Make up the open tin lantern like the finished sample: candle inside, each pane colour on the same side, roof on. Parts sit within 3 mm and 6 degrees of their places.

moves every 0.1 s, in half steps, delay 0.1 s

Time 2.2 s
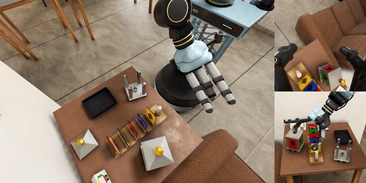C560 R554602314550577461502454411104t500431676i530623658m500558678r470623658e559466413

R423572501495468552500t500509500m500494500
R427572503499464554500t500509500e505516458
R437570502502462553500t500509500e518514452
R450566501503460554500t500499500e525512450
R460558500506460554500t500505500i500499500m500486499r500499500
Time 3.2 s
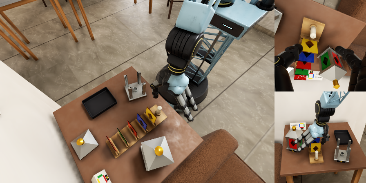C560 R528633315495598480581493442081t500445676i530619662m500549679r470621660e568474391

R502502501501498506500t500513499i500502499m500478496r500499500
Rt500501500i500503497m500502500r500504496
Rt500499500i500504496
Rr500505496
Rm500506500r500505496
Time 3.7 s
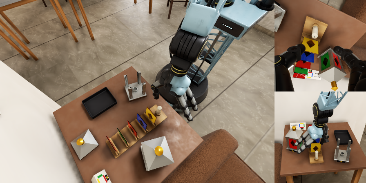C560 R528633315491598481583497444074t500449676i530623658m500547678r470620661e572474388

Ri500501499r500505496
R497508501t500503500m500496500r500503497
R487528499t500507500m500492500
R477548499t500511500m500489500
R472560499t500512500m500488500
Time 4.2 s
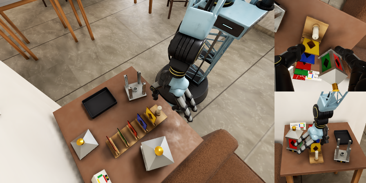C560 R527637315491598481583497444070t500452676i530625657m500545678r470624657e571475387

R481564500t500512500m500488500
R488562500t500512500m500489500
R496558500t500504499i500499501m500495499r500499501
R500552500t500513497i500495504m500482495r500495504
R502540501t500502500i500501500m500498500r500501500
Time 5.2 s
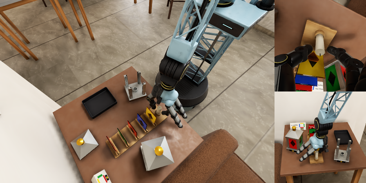C560 R523657314491598481583497444035t500469676i530625657m500528678r470625657e560489377

Rt500504500m500496500
Rt500504500m500495500
Rt500504500m500496500
Rt500504500m500496500
Rt500504500m500496500
Rt500504500m500496500
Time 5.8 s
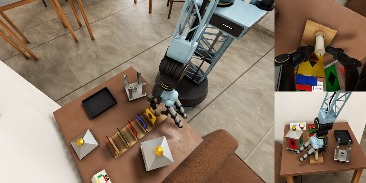C560 R523657314491598481583497444025t500474675i530625657m500522678r470625657e560489377

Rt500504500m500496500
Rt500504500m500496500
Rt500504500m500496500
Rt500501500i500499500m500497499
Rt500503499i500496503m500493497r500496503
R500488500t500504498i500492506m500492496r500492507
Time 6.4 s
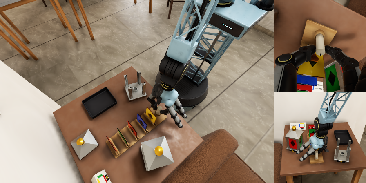C560 R523657314491598481583497444017t500478676i530624657m500518678r470625657e560489377

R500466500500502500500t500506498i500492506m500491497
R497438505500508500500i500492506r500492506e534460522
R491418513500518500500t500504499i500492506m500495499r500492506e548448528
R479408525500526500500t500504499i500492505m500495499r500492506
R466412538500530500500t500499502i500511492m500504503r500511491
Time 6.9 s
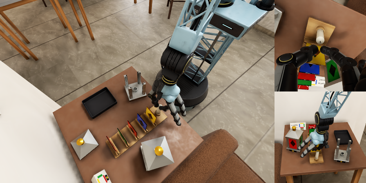C560 R522646315490598481579497439003t500483674i530614665m500509675r470614666e566482382

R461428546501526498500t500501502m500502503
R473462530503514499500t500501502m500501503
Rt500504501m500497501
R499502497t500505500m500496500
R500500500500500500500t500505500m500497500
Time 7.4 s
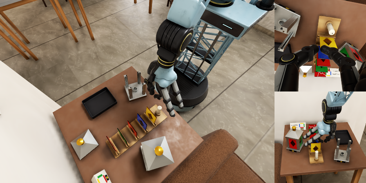C560 R515631323487598483568496427001t500485676i530624658m500510678r470623659e571473390

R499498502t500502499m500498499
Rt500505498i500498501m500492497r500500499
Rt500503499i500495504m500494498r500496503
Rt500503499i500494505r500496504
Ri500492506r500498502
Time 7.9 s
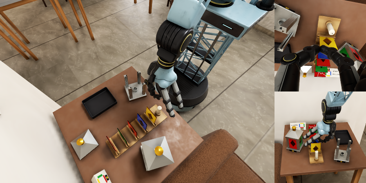C560 R515631323487598484568496427000t500488676i530622659m500507678r470620662e571473390

R507506493t500502499i500495504m500496498r500502498
R523520479500502500500t500497499i500500499m500503499r500503497
R535530468500504500500t500491500i500507494m500511500r500506495
R540534464500504500500t500489500i500509493m500515500r500507494
R532528473499504502500t500490500i500506496
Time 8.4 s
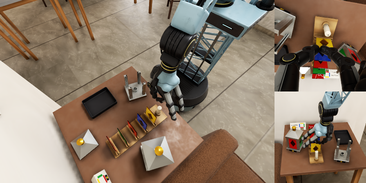C560 R519635319487598484567496426001t500485676i530618662m500510677r470620661e573475386

R516514486i500503498
R506502499500500500500r500502498
R499498502
hold
R500510500t500497500m500503500
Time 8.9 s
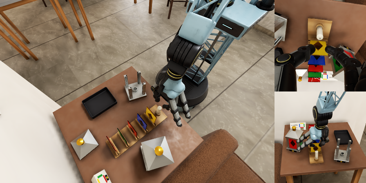C560 R523638316487598484566496425023t500476676i530625657m500522678r470623659e576477382

R500532500t500494500m500506500
R499550502
R500560500
R502558501
R500552500
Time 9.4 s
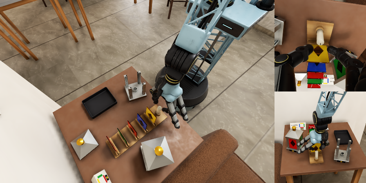C560 R523647316487598484566497425034t500470676i530625657m500528678r470623659e572483377

R500538500
R500520500
hold
hold
hold
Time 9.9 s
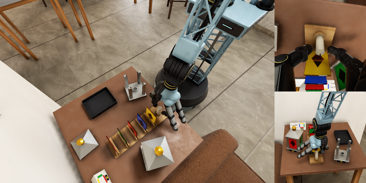C560 R524655315487598484566497425035t500470676i530625657m500528678r470623659e569488374

Rt500503500m500497500r500502498
Rt500505500m500495500
hold
Rt500505500m500495500
Rt500505500m500495500
Rm500495500
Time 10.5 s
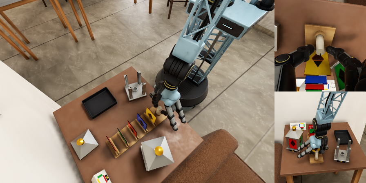C560 R523655315487598484566496425026t500474676i530625657m500524678r470622660e569488374

Rt500504500m500495500
Rt500501500m500499500
Rt500503499m500495498r500502498
Rt500506498i500496503m500490496r500499501
Rt500509496i500491507m500485494r500494505
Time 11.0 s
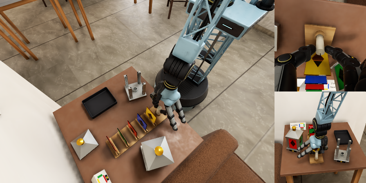C560 R523655315487598484566496425019t500478676i530624657m500520678r470621660e569488374

Rt500509497m500486495r500492506
R500488500t500509497i500492506r500491507
R500466500500502500500i500492506m500486495r500493505
R497438505500506500500i500492505r500492505
R489416514500510500500i500492505r500495503e540450535
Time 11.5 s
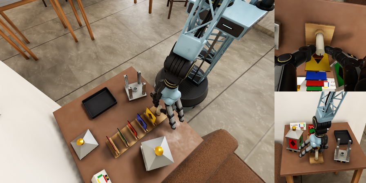C560 R523651315486598484565496424017t500479675i530612667m500519677r470611668e570486375

R479408525500514500500i500492505r500495503
R469412537500516500500i500492505r500494503
R456424550502516501500i500492505
R445436560503516499500i500493504r500495503
R441446567501514498500r500495502
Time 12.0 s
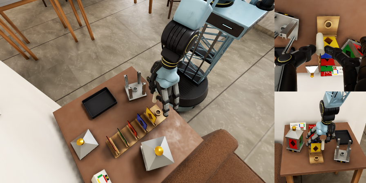C560 R515629325484598485555497416017t500479675i530600674m500519677r470602673e577473387

R439454570500512500500
R435460575500512500500
R435466575502512501500r500497501
R435482572503514499500
R440506568500520500500e476504508
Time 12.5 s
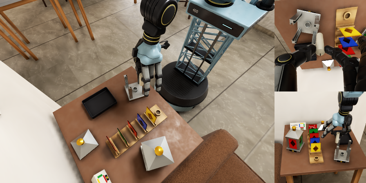C560 R499618343483598487545496411017t500479675i530597676m500518677r470596675e573466400

R453536551500520500500
R477564525500512500500
R494576506
R500568500
R503548499
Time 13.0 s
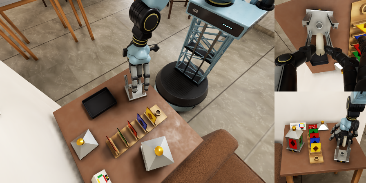C560 R490631352482598489535496406017t500479675i530597676m500518677r470595676e564471398

R502522501
hold
hold
hold
R502522504500502500500
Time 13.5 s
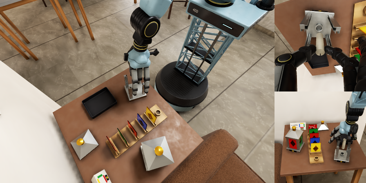C560 R491636352482598489535496406017t500479675i530597676m500518677r470595676e561474395

R506542506500504500500
R504554505500504500500
R502546501
R499528502
hold
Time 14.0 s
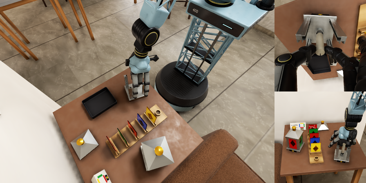C560 R491646353482598490533496406017t500479675i530597676m500518677r470595676e557479392

R500500500
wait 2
R500500500
R501502498
R501506498
R500508500
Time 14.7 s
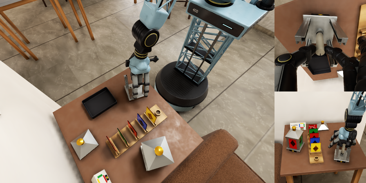C560 R491647352481598490533496406017t500479675i530597676m500518677r470595676e556480391

R499512502
R500516500
R500522500
R500526500
R502518501
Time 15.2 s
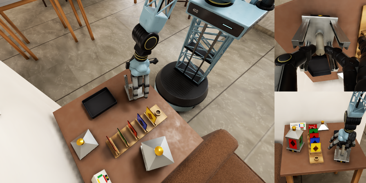C560 R491650352482598490533496406017t500479675i530597676m500518677r470595676e554482390

hold
R502500501
hold
Rt500507498m500490497
R500500500t500502499m500497499
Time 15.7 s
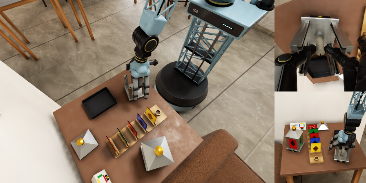C560 R491653352481598490533496406017t500479675i530597676m500518677r470595676e552484389

Rt500499500m500501500
R500498500
Rt500499500
R500496500t500499500m500501500
R500492500t500497500m500503500
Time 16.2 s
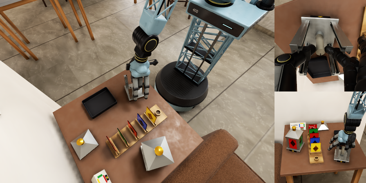C560 R491652352481598490533496406020t500477675i530597676m500520678r470595676e553484389

R500470500t500494500i500509495m500506500r500510495
R500446500t500495500i500516491r500519489
R499424502i500516490r500520488e544458524
R498420499498504499500i500514491r500519487e549458524
R496436483493524493500r500513491e532474513
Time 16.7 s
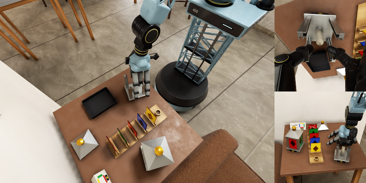C560 R491640353481598489533496406031t500472676i530612667m500526678r470613666e558478393

R491460461488544485500i500508494r500508493
R481482433487552482500r500504497
R477492407489550484500i500505496r500502498
R478496393491544485500i500505495
R476498392491538487500i500505495
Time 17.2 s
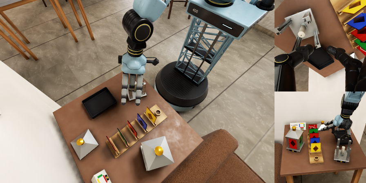C560 R488632337489598486493485401032t500471676i530620661m500526678r470625657e562477390

R473502393493532488500i500504496r500503497
R474504393492530490500r500503497
R475506391494530491500e493562441
R475506394494530491500r500503497e494566442
R476508392493532488500r500503497e487572446
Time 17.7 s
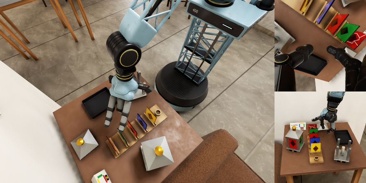C560 R482633308495598483463483409032t500471676i530620661m500526678r470620661e561492374

R475512394493536486500
R475516401492546483500r500503497
R478520412493552481500
R484520443495546482500r500503497
R489518472494536487500r500503497
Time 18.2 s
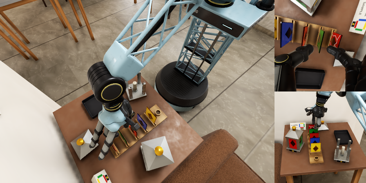C560 R477637282502598480429488431032t500471676i530620661m500527678r470619662e556513361

R494508494495520492500r500506494
R497502501497508498500r500507494
R500500500
Rr500503497
R502502501t500501500m500499500r500503497
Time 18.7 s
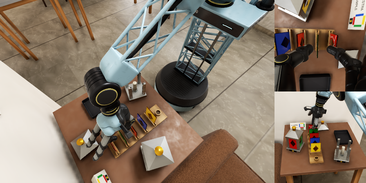C560 R476639280505597477420490441032t500471676i530620661m500527678r470623659e554518360

R502518504t500504500m500495500
R503536507
R501544506t500504500m500495500
R501540503t500504500m500495500
R500524500t500504500
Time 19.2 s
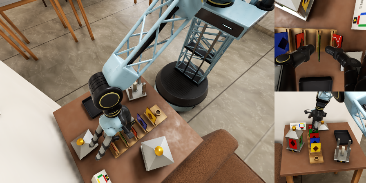C560 R477646281505597477420490441023t500475675i530620661m500522678r470621660e553520359

Rt500502500i500504496m500496499r500503497
Rt500510497i500501499m500484494r500500499
Rt500502500i500505496m500500501r500503497
Ri500503497m500499500r500503498
Rt500499502i500506495m500505503r500506495
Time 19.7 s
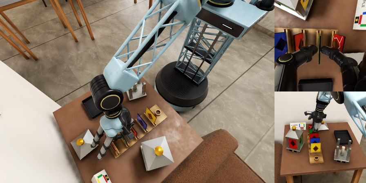C560 R477648281504597477420490441007t500482674i530620661m500512676r470619662e552522359

Rt500502501m500498501
Rt500504501r500503497
Rt500505500m500496500
Rt500505500m500495500
Rt500505500m500495500
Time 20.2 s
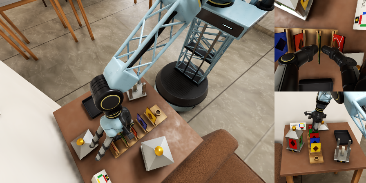C560 R477648281504597477420490441005t500484676i530624658m500512678r470622659e552522359

Rt500505500m500495500
Rt500501499m500498499
Rt500502499i500499501m500496498r500501499
R500496500i500496503m500495497r500498501
R500474500500502500500t500504499i500495504m500494498r500497502e512486500
R501444503500506500500i500496504r500498501e519470503
R503414507498524499500i500494505r500501499
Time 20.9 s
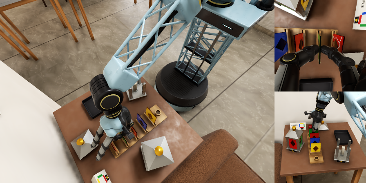C560 R477646281504597477420490441000t500486676i530620661m500509678r470616664e553521359

R503398514498544499500
R504394527498558499500i500498501r500504497
R510400540498562499500
R512410555498564499500e577422516
R514422571498566499500
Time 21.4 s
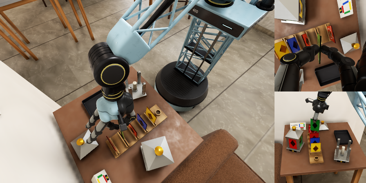C560 R478621286496597475403490477000t500487676i530612667m500509678r470614666e565502363

R516440586500566500500
R519456597500562500500
R520472606500558500500
R521484608500554500500
R520494610500548500500e555466518
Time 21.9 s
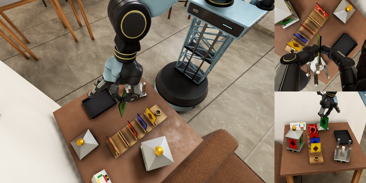C560 R481607309483596478406491533000t500487676i530611668m500509678r470615666e584485370

R519500612502542501500e548472518
R519504612502536501500e538472522
R520506610502534501500
R519508612502536501500
R518510609502542501500
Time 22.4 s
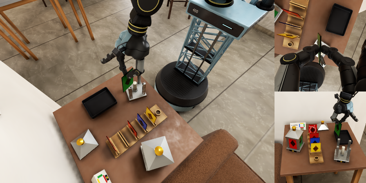C560 R486606338475596485425491566000t500487676i530611668m500509678r470615666e595475378

R518514602502550501500
R517518589502556501500
R510518559502552501500
R505516529502540501500
R501512510503522502500
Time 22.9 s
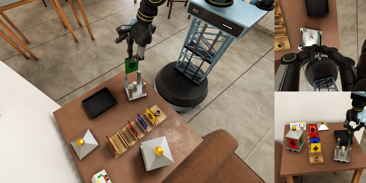C560 R489609362470595495460492591000t500487676i530611668m500509678r470615666e603474377

hold
R500500500502502501500
hold
hold
R498506499498500499500
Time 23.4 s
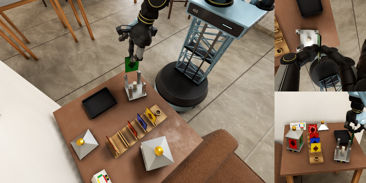C560 R489611363469595500470491595000t500487676i530611668m500509678r470615666e605478373

R497510501497500501500
R497512501497500501500e492504497
R500512500
R503514499
R503514502
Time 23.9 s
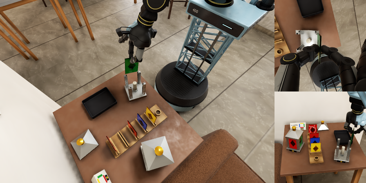C560 R489613363469595498470492595000t500487676i530611668m500509678r470615666e604479372

R505512503
R506510502
R504510500
R500510500
R494512498500500496500
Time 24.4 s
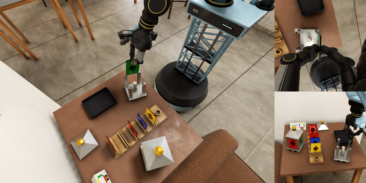C560 R490616363469595498470492595000t500487676i530611668m500509678r470615666e603479372

R488518497504500490500
R486526496503500488500
R488536497503500488500
R492550497
R496566500
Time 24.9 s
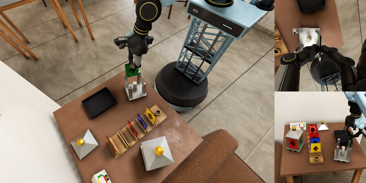C560 R488622363476597501470492595000t500487676i530611668m500509678r470615666e596484367

R498574499
R500572500
R500560500
R500544500e480522487
R500528500e488516490
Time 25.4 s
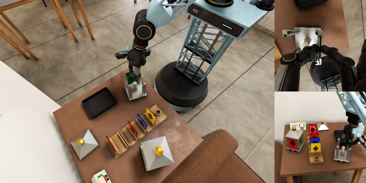C560 R487640362477597501470492595000t500487676i530611668m500509678r470615666e587492363

R500516500e493508496
Re496502500
R500502500
hold
hold
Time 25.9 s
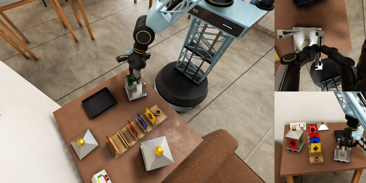C560 R487644363477597501470492595000t500487676i530611668m500509678r470615666e585494361

Rt500503499i500505497m500496499r500501499
R500498500t500501500i500502499m500499500r500501500
Rt500499500i500499500m500501500
R499492502i500498502r500501499
R499472502t500499500i500497502
R500452500500496500500t500499500i500501500m500501500r500498502
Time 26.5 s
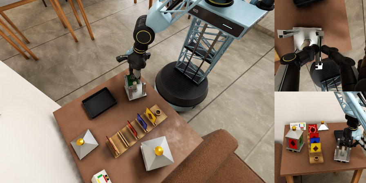C560 R487644363477597501470492595002t500486677i530611668m500511679r470614665e585494361

R500452496502480497500t500496500m500503500r500498502
R501466491504460493500t500494500i500506496m500507500r500504497
R501480477505446492500t500494499i500509493m500507499r500508494
R504486464504440493500i500509493r500506495
R509492444503436492500r500506494
